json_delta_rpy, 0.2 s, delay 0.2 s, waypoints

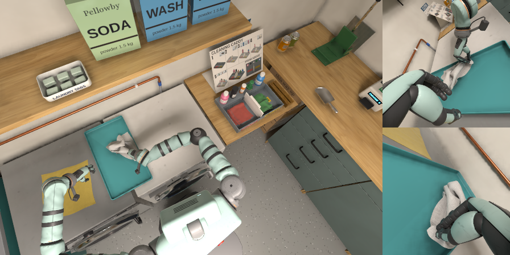R 544 52 35, 3 1 -100, 94 35 3, 0, tips 12 32 105, 18 41 105, 3 43 105. L 542 273 182, 0 0 -100, -46 89 0, 28, tips 13 -19 105, 18 -60 105, 3 -60 105. Base. Camera 129 14 1234, 29 -27 -92, -60 -80 4

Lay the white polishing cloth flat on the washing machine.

{"right": {"position": {"x": -12.1, "y": 3.6, "z": 12.9}, "rotation": {"roll": 0.2, "pitch": 0.3, "yaw": 3.3}, "thumb": {"thumb_x": 2.0, "thumb_y": 11.2, "thumb_z": -3.7}, "index": {"index_x": -0.7, "index_y": -5.6, "index_z": -2.4}, "middle": {"middle_x": 0.3, "middle_y": -2.4, "middle_z": -1.3}}, "left": {"position": {"x": 0.1, "y": -0.2, "z": -0.8}, "thumb": {"thumb_x": 0.1, "thumb_y": 0.2, "thumb_z": 0.0}, "index": {"index_x": 0.0, "index_y": -0.1, "index_z": 0.0}, "middle": {"middle_x": 0.0, "middle_y": -0.1, "middle_z": 0.0}}, "base": {"forward": 0.0, "left": 0.2, "turn_left": 0.0}}
